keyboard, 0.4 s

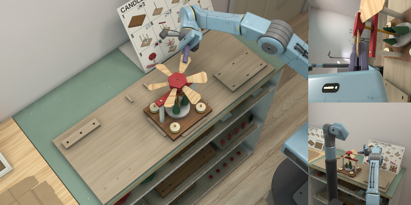R 55 1175 935, -17 13 -98, -45 87 19, 2. Base. Camera 1400, -4 84 54, 100 5 0

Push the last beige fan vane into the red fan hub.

> a2 s4 x2
